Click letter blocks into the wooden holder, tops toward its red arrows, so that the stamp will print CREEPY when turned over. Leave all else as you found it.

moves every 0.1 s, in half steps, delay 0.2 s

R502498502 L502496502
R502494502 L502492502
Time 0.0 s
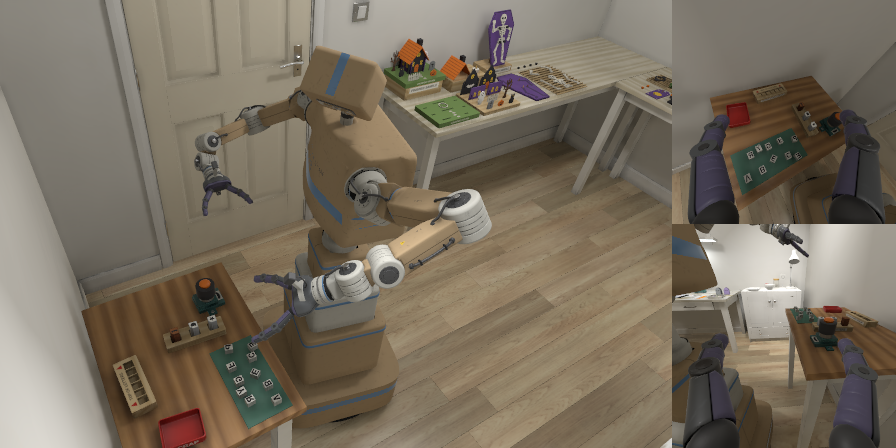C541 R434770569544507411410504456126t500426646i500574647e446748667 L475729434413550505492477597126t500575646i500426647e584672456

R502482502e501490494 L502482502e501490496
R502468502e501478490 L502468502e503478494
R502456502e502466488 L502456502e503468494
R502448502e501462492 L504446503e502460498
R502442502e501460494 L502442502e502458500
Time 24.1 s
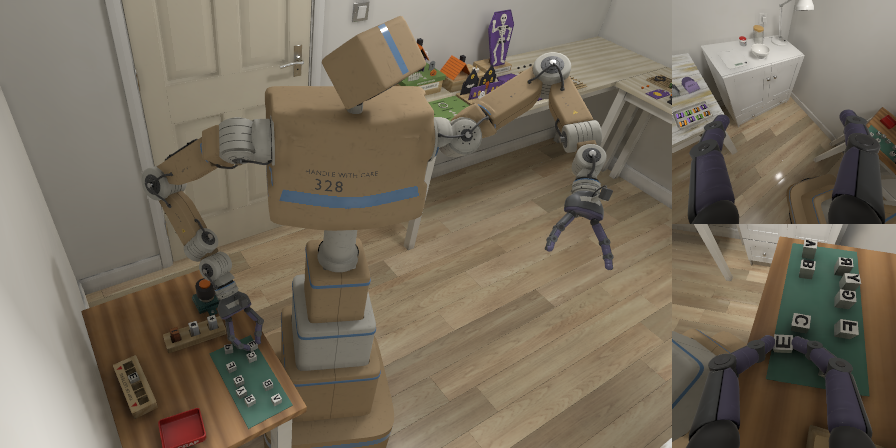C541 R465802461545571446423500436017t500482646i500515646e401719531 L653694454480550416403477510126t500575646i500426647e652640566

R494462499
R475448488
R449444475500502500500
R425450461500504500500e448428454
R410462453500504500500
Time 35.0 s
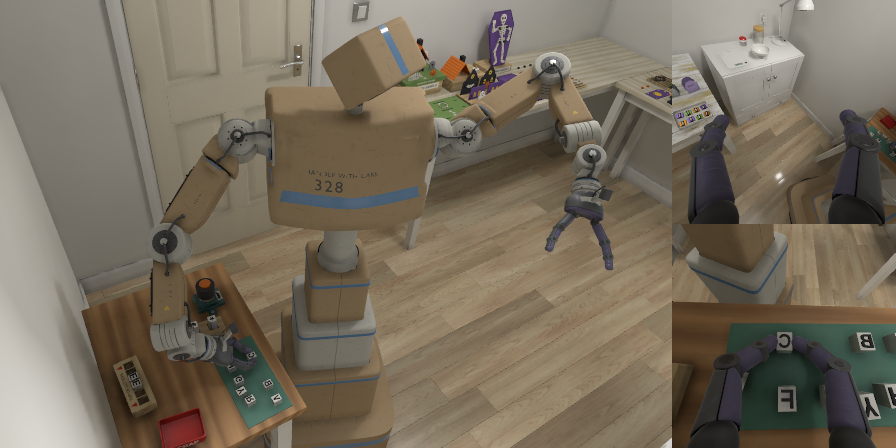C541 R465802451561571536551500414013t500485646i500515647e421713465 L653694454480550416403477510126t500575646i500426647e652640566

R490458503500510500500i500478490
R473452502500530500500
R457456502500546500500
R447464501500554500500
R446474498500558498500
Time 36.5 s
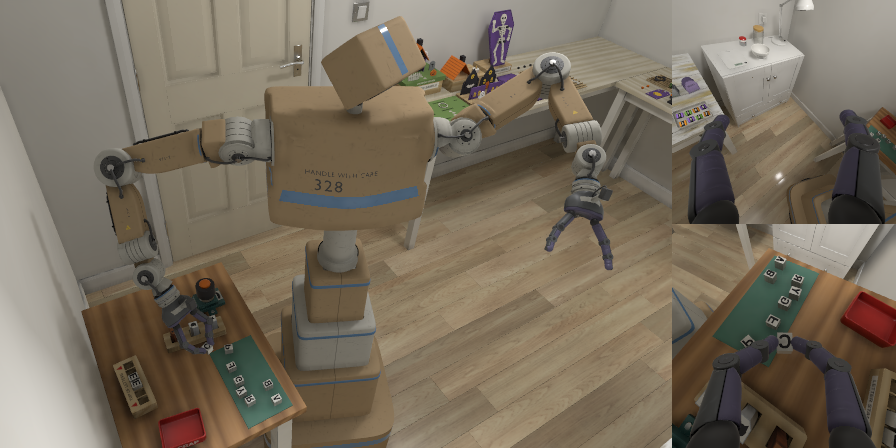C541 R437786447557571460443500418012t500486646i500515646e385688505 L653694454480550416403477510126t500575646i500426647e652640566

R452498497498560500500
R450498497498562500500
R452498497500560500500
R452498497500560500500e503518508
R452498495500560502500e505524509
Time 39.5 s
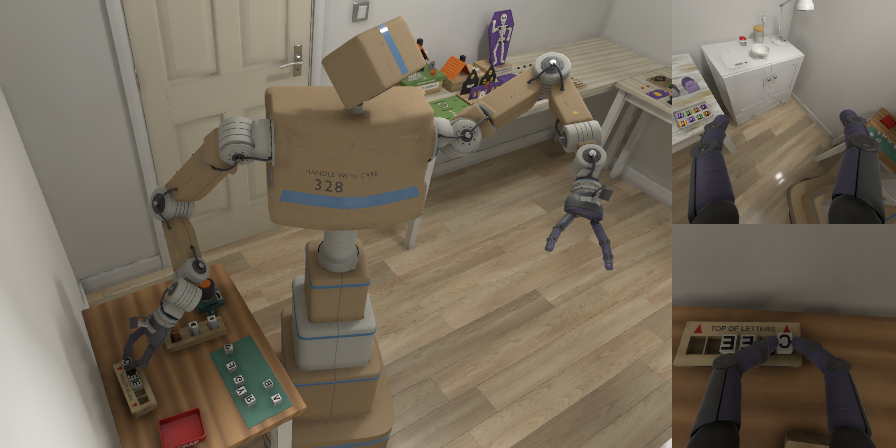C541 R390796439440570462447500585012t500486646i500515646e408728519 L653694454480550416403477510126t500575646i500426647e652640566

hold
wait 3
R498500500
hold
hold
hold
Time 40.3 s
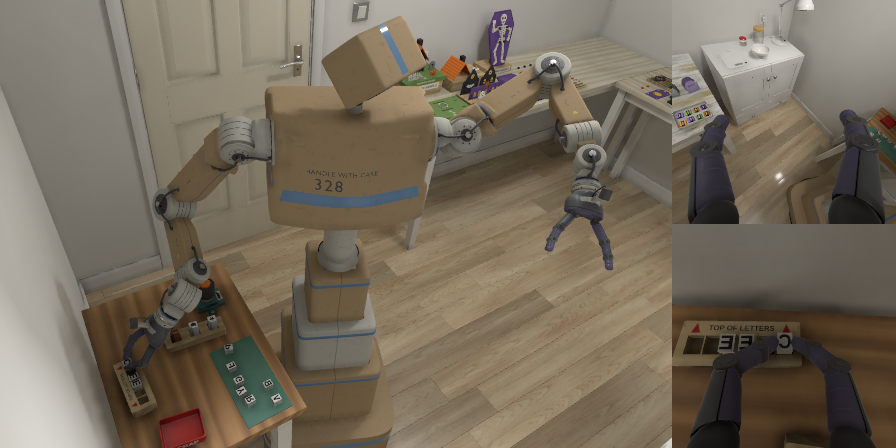C541 R390796439440570462447500585012t500486646i500515646e409729519 L653694454480550416403477510126t500575646i500426647e652640566

hold
Rt500507498i500488496
Rt500501500i500499500
Rt500498500i500502500
Rt500496500i500504500
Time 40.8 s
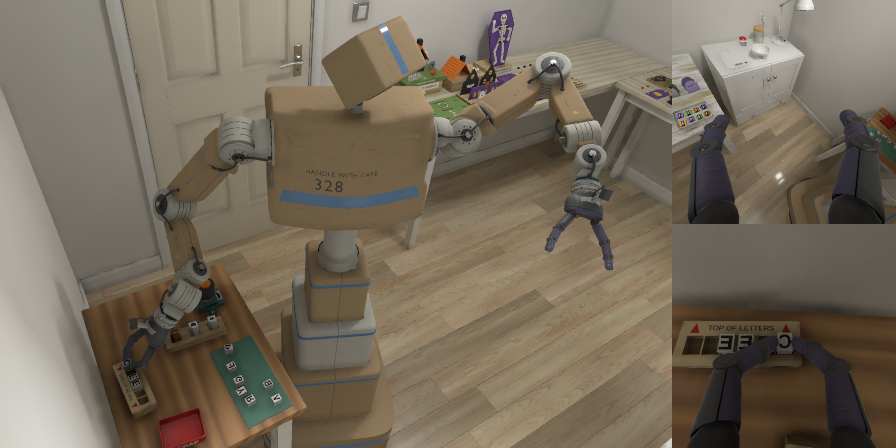C541 R390796439440570462447500585012t500486646i500515647e409729519 L653694454480550416403477510126t500575646i500426647e652640566

Rt500496499i500504499
hold
Rt500498500i500502500
hold
R500492502
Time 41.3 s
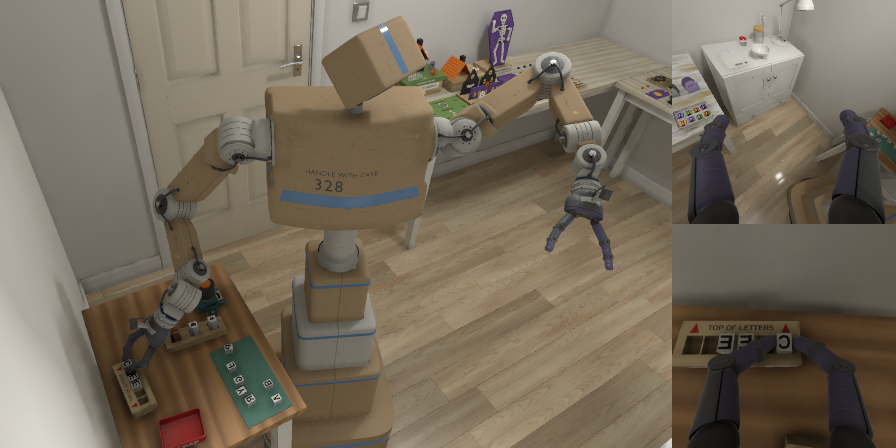C541 R390797439440570462447500585022t500481645i500520646e409729519 L653694454480550416403477510126t500575646i500426647e652640566

R499478504t500499500e501502508
R495474509e502500514
R492478517e495496520
R489486523e491490519
R488494525
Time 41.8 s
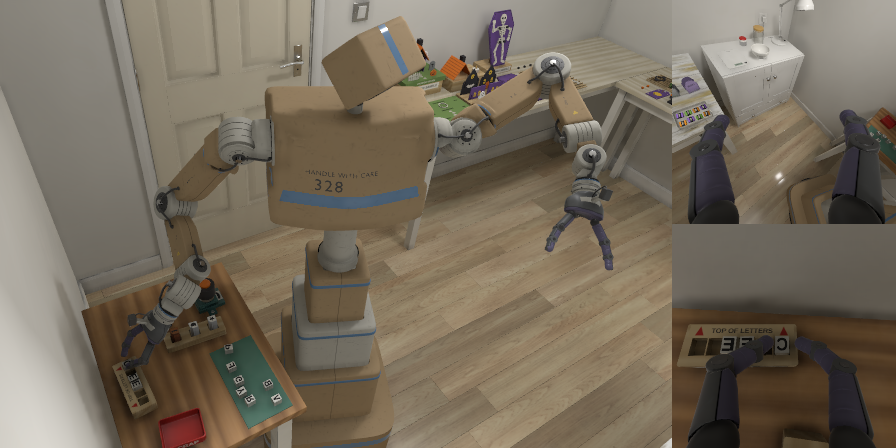C541 R389793440440570462447500585024t500479646i500521647e409729521 L653694454480550416403477510126t500575646i500426647e652640566

R489506519
R495520509
R502526502e522518501
R504528503e526522500
R503530505e524520499
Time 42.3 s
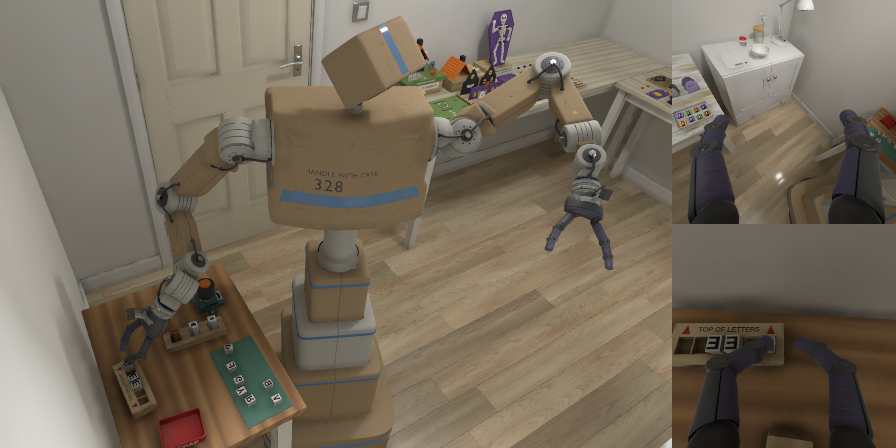C541 R387794444440570461447501585023t500480645i500521647e409728525 L653694454480550416403477510126t500575646i500426647e652640566

Rt500496503
R501526508t500494504
Rt500493504
Rt500492504
R501514508t500487504i500503500
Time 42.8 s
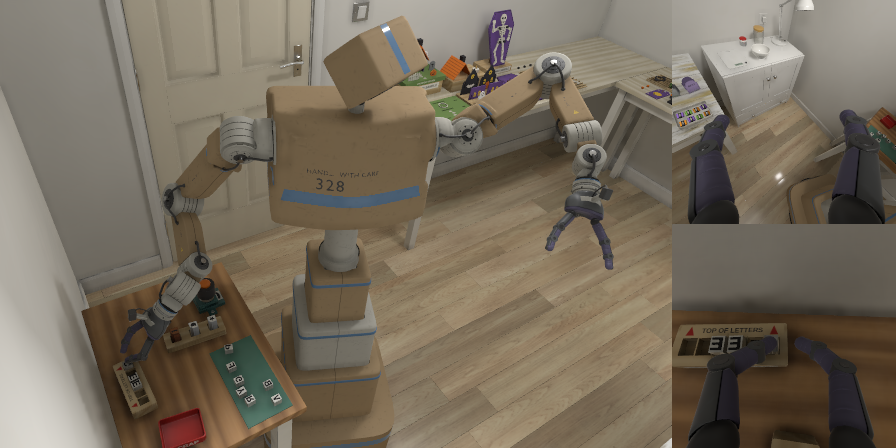C541 R388794443440569460447503585020t500484644i500521647e412731526 L653694454480550416403477510126t500575646i500426647e652640566

R501492506t500485504
R520476499508486499500t500485503i500503500
R553464485504468501500t500489502e473476506
R580466479502454500500t500502499e471472506
R590476476500448500500t500507498e477478507
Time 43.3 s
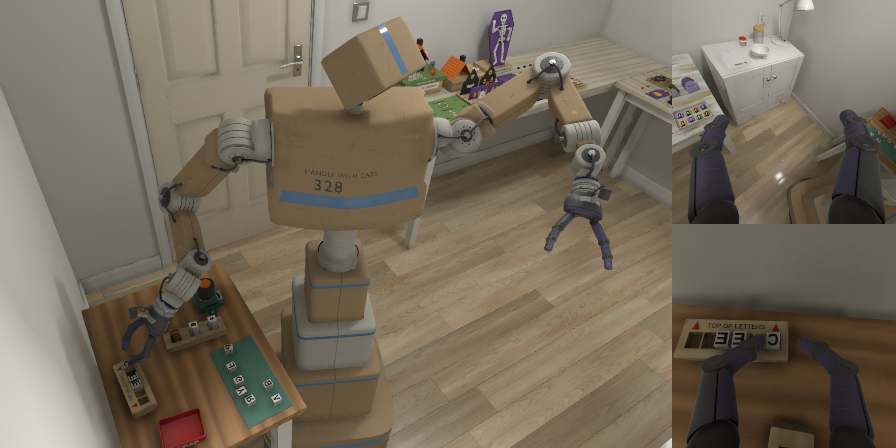C541 R391791443443570458441501581038t500469648i500523647e411730527 L653694454480550416403478510126t500575646i500426647e652640566

R597486473500442500500t500507498e481480505
R597492473500442500500t500504499e482482499
R599494474500442498500
R599496472500440498500
R597498471500442498500
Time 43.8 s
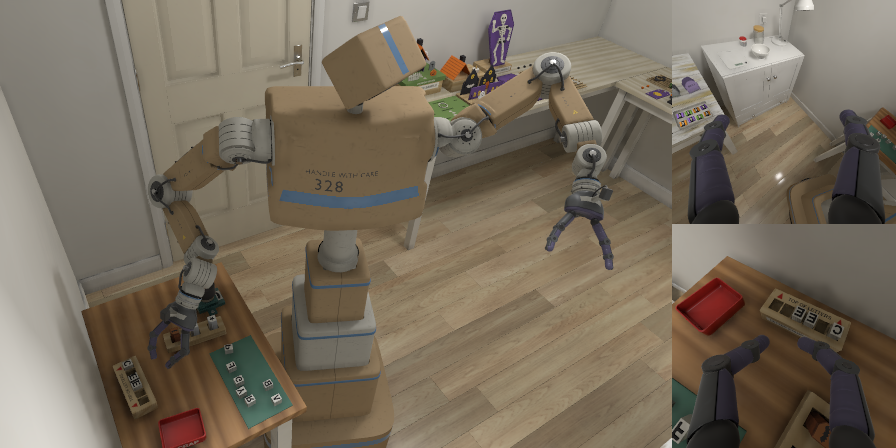C541 R416787436468570436410499544032t500475646i500524647e405724528 L653694454480550416403477510126t500575646i500426647e652640566

R599500472500440498500
R595504471500442498500e484488455
R597506469500440498500
R593508471500442498500
R591512472500444498500
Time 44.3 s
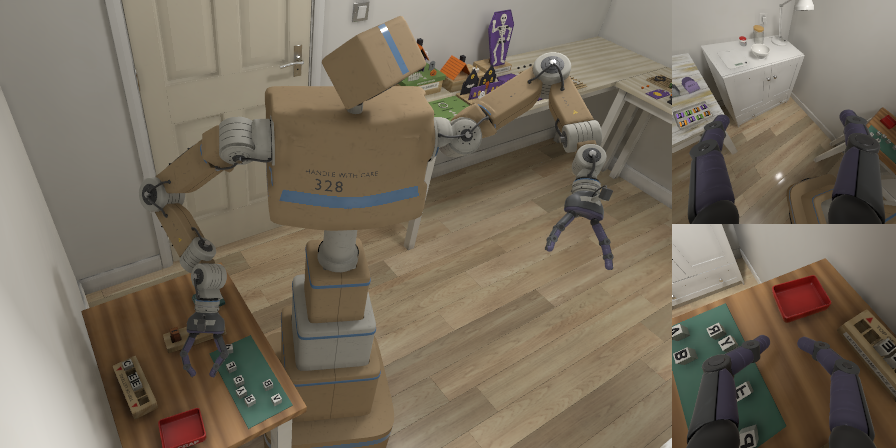C541 R442787428504571429400499494032t500475646i500524647e401722521 L653694454480550416403477510126t500575646i500426647e652640566

R585516474500448498500
R572518476500454498500
R553522483502466498500
R534526491502478498500
R517522496500488498500
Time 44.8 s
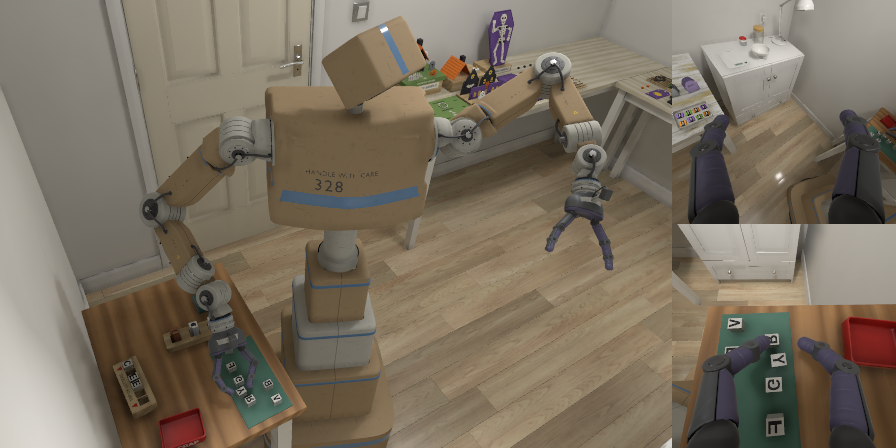C541 R465792421534571438413499451032t500475646i500524647e405725508 L653694454480550416403477510126t500575646i500426647e652640566

R504512499
R500504500
hold
hold
R498498502
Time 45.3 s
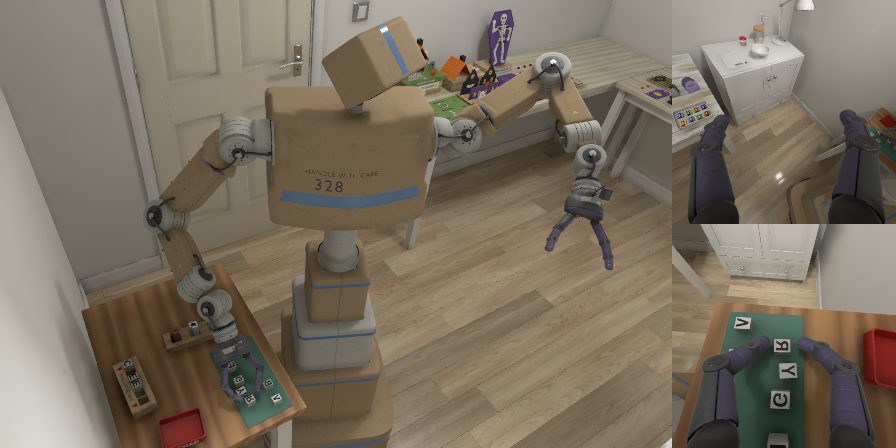C541 R469796420539571441417500445032t500475646i500524647e408727504 L653694454480550416403477510126t500575646i500426647e652640566

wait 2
R498506500500498500500
R498514498500496502500
R498520500500496500500
R498520502500498500500
R498516502
R500510502
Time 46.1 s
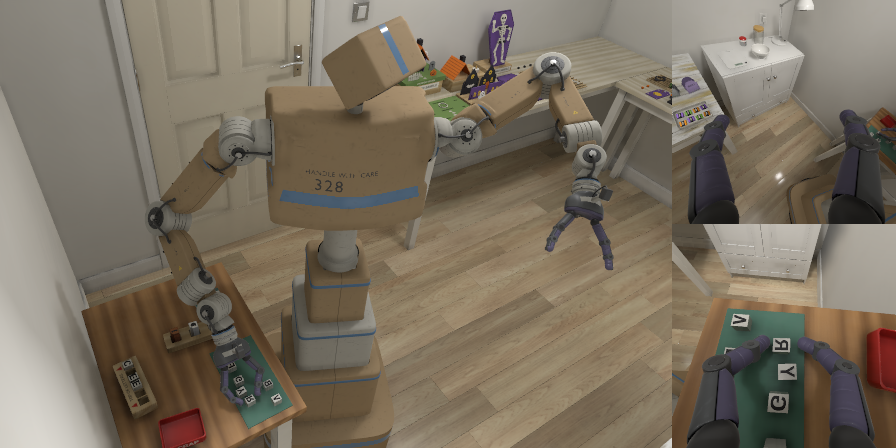C541 R468799420540571442418500443032t500475646i500524647e409728503 L653694454480550416403477510126t500575646i500426647e652640566

hold
hold
hold
Rt500505500i500495500
hold
Rt500505500i500495500
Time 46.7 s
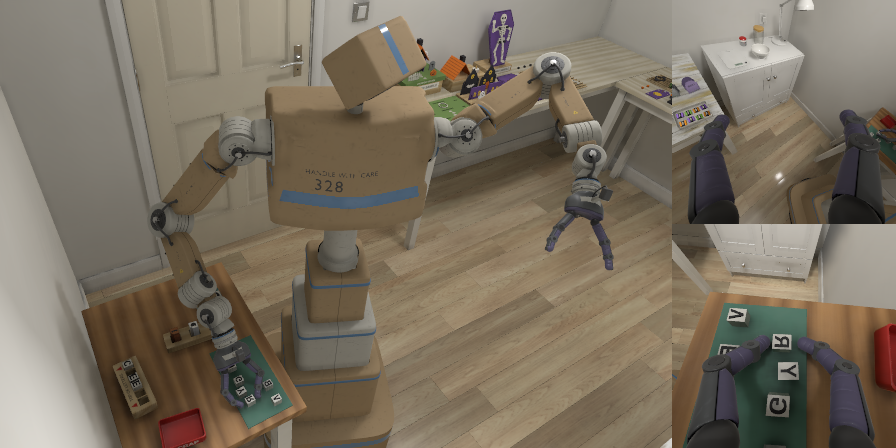C541 R469802420540571442418500443032t500475646i500524647e410729503 L653694454480550416403477510126t500575646i500426647e652640566

Rt500505500i500495500
Rt500505500i500495500
Rt500503500i500498500
Rt500505498i500492497
Rt500510495i500484493
R498498500t500514493i500478490
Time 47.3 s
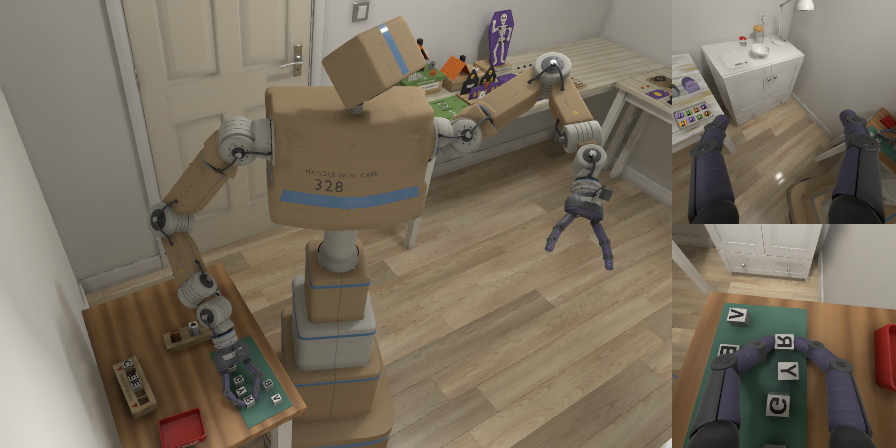C541 R468802420540571442418500443019t500482647i500518647e410729503 L653694454480550416403477510126t500575646i500426647e652640566

hold
R498488502t500514495
R498474502t500513495
R487458504
R469446508e457462502
R442448512e445446506
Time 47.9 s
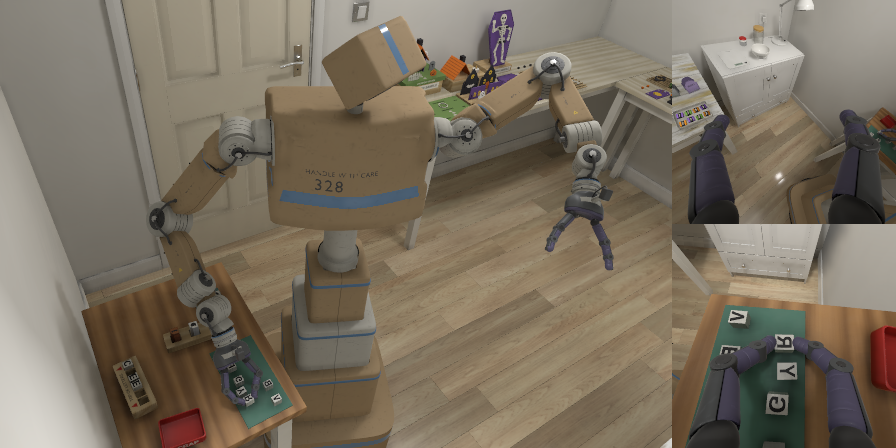C541 R468799420540571442418500443016t500484645i500517646e409728503 L653694454480550416403477510126t500575646i500426647e652640566

R419458517e441436514
R404466521e441430518
R400476522
R400484520
R400486520
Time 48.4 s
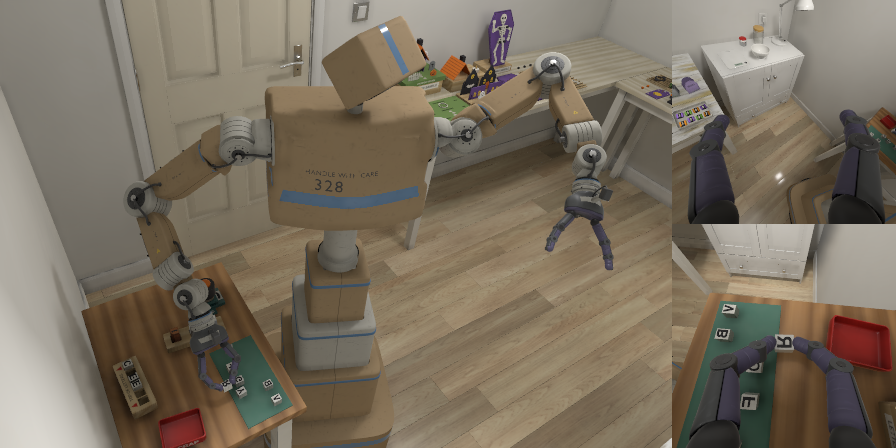C541 R452788423540571442418500443016t500484645i500517646e396714506 L653694454480550416403477510126t500575646i500426647e652640566

R398490522500502500500
R396492522
R400496522
R398498522
R402502523
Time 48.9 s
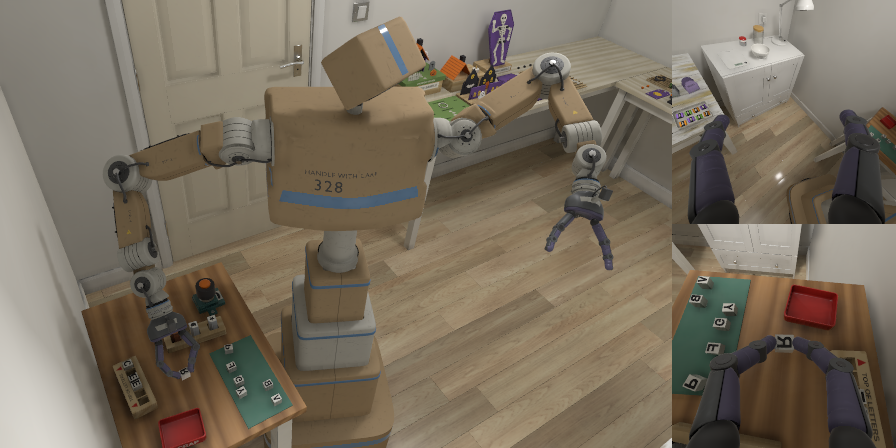C541 R426785428540571442418500443016t500484645i500517646e387697509 L653694454480550416403477510126t500575646i500426647e652640566

R400506520
R410510520
R423512517
R443516514
R462522509
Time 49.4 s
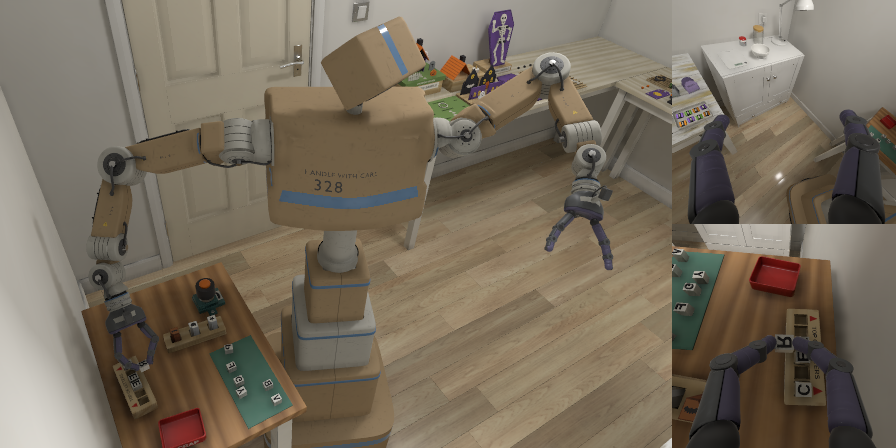C541 R400786433540571442418500443016t500484645i500517646e385693510 L653694454480550416403477510126t500575646i500426647e652640566

R481520505
R494512503
R500504502
hold
hold
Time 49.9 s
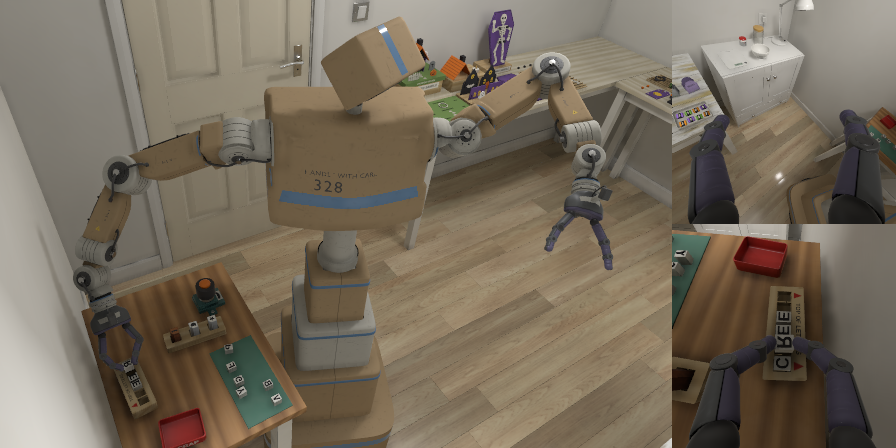C541 R391791435540571442418500443016t500484645i500517646e387699509 L653694454480550416403477510126t500575646i500426647e652640566

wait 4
R502496502
hold
hold
hold
R502504502498504500500
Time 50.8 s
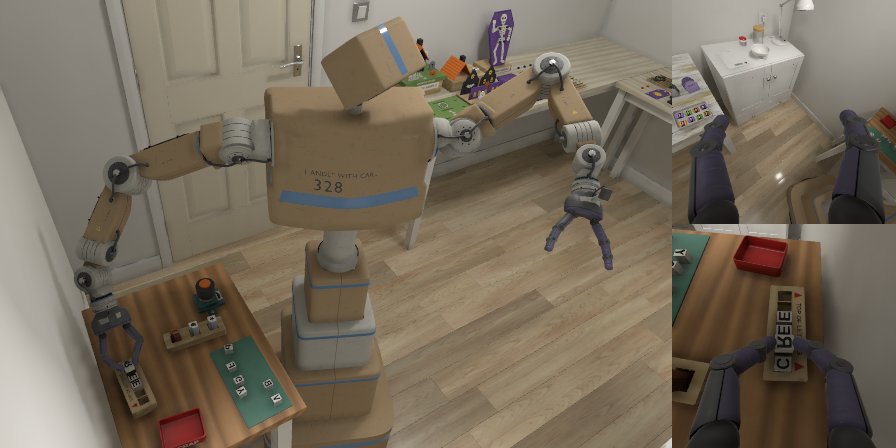C541 R391791435540571442417500444016t500484645i500517646e387699509 L653694454480550416403477510126t500575646i500426647e652640566

R504510503498506500500
R504512503
R500512502500502500500
R500512502
R500508502
R502506502
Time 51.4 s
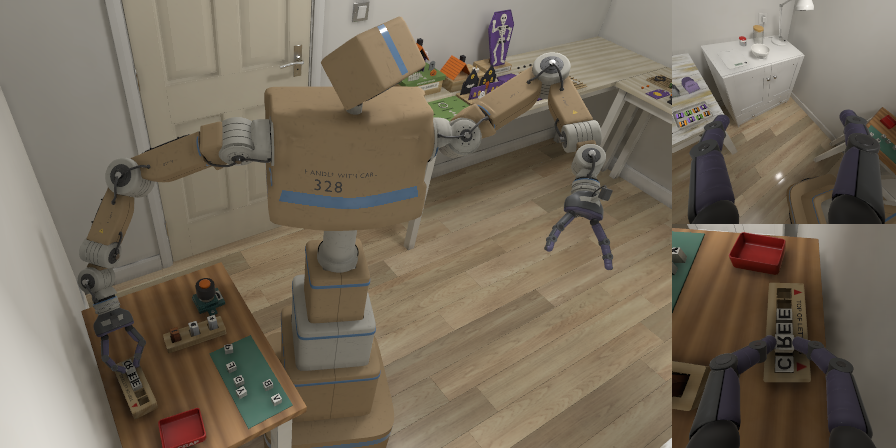C541 R391794435538570440416500446016t500484645i500517646e388701510 L653694454480550416403477510126t500575646i500426647e652640566

R502504502
hold
hold
R500498502t500510496i500484494
Rt500503499i500494498
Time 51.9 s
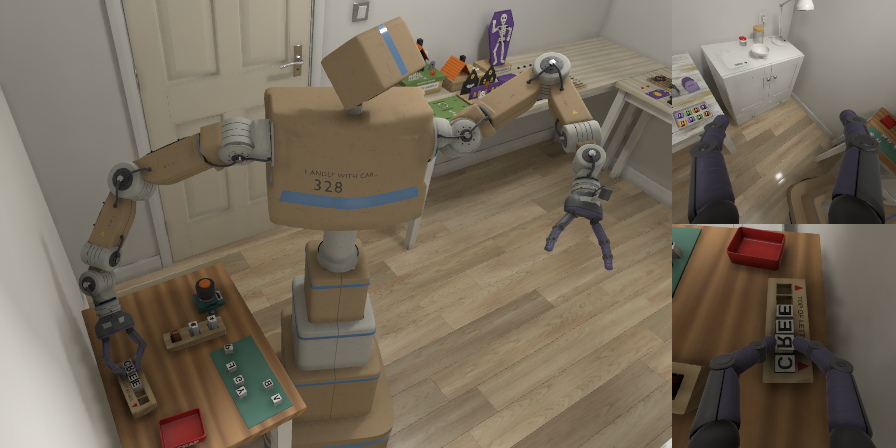C541 R391796435538570440416500446016t500484645i500517646e389703509 L653694454480550416403477510126t500575646i500426647e652640566

Rt500499500i500501500
Rt500497500i500503500
Rt500495500i500505500
Rt500494500i500506500
Ri500504500
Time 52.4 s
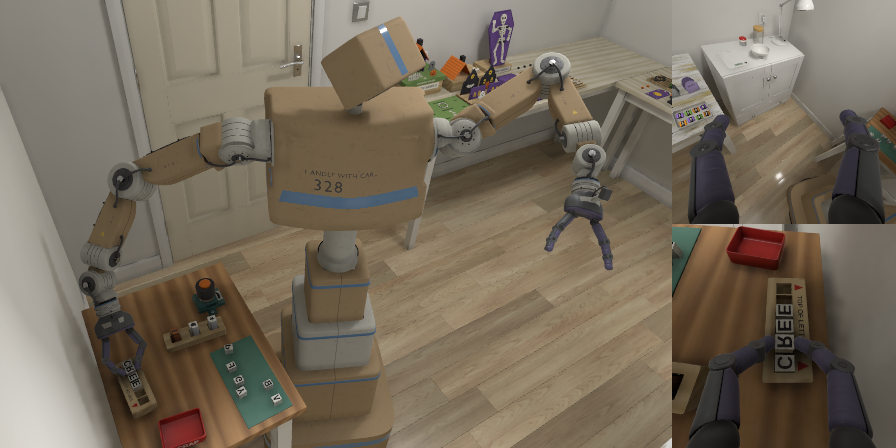C541 R391796435538571440416500446020t500482646i500519647e389703509 L653694454480550416403477510126t500575646i500426647e652640566

hold
R500496502
R502486502
R501474504
R507474509
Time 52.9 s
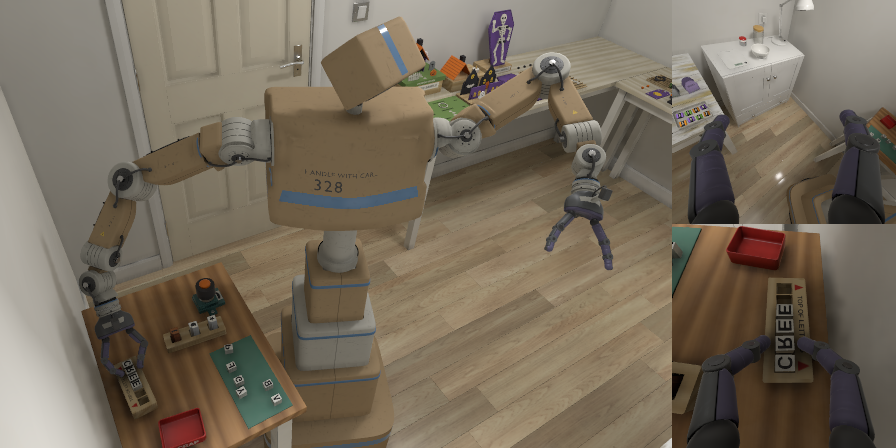C541 R391796435538571440416500446031t500476646i500524647e389703509 L653694454480550416403477510126t500575646i500426647e652640566

R514480514
R518490519
R518498519e495488505
R509512511
R501522504
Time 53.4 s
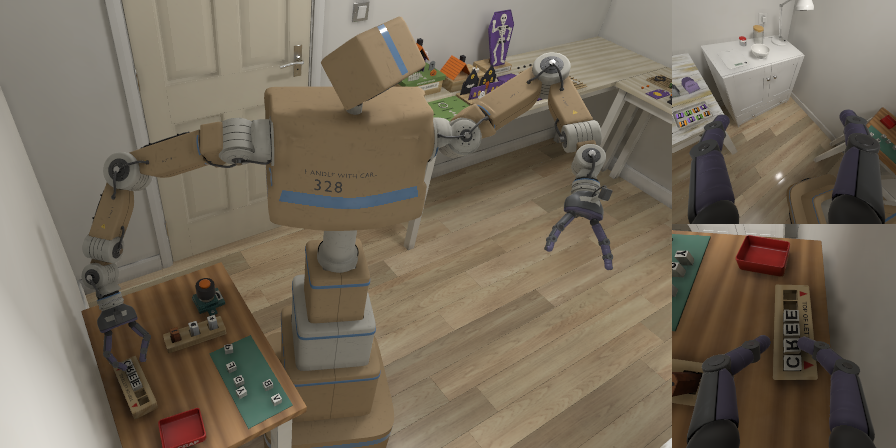C541 R394792437538571440416500446031t500476646i500524647e387698512 L653694454480550416403477510126t500575646i500426647e652640566

R498526502
R499528506
Ri500504503
R503524508i500505504
Ri500506505
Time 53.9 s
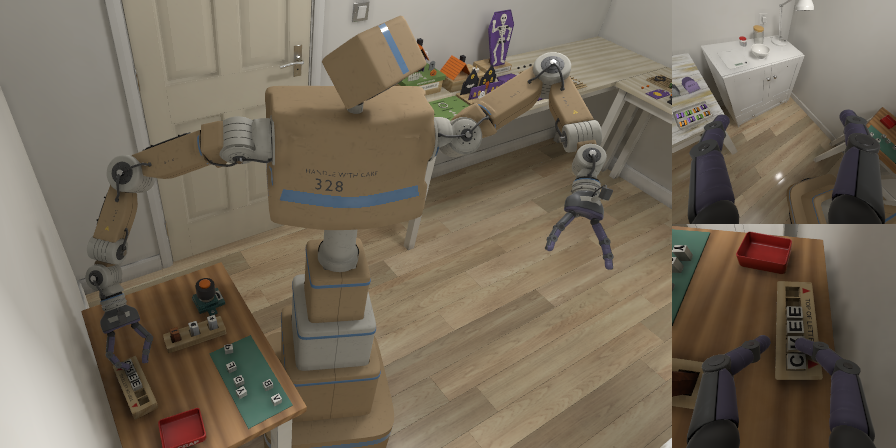C541 R394794438538569438416498446028t500476646i500520644e388701512 L653694454480550416403477510126t500575646i500426647e652640566

Ri500507505
R503520510i500509506
R504502513i500510506
R508480513508502497500i500511506
R534468517506506499500i500509504
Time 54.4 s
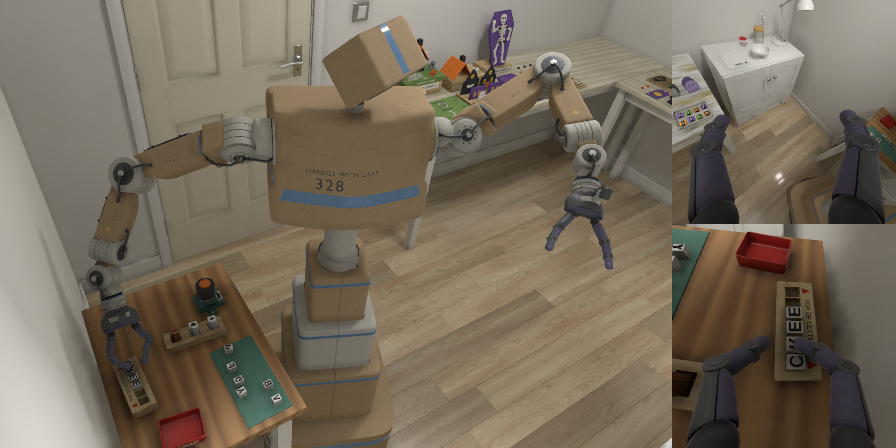C541 R394794438537569438416497446027t500476646i500520644e388701512 L653694454480550416403477510126t500575646i500426647e652640566

R566460521504508501500i500503501
R589470531504512501500i500496498
R596480534504512501500i500494497
R596488534502512500500e499494508
R596494534502514500500e503514521
